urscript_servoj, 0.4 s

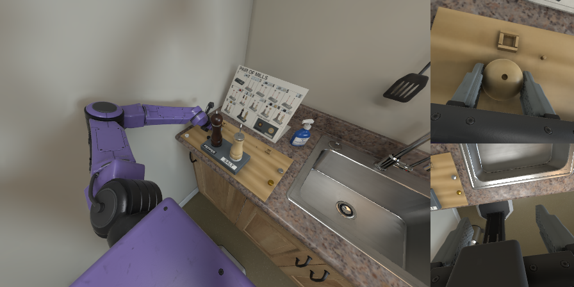R joints 142 0 18 25 59 -161 80, 552 -199 487, 0 0 -100, 0 -100 0, 94. L joints 120 78 38 98 64 34 21, 586 461 32, 64 -2 -77, -3 -100 1, 53. Torso joints 803. Base. Head 41 49. Camera 109 52 603, 50 43 -75, 66 -75 0
servoj([2.4790, -0.0035, 0.3101, 0.4448, 1.0315, -2.8038, 1.3928]) # right
rq_move(0) # right
servoj([2.0864, 1.3615, 0.6656, 1.7129, 1.1252, 0.5878, 0.3635]) # left
rq_move(111) # left
set_torso([0.803])
set_base([0.000, 0.000, 0.0000])
set_head([0.7161, 0.8492])

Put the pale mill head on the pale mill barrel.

servoj([2.4840, -0.0017, 0.3088, 0.4531, 1.0220, -2.7919, 1.3819]) # right
servoj([2.2148, 1.3971, 0.6971, 1.7377, 1.1541, 0.7617, 0.2343]) # left
rq_move(137) # left
set_base([0.000, 0.000, 0.0001])
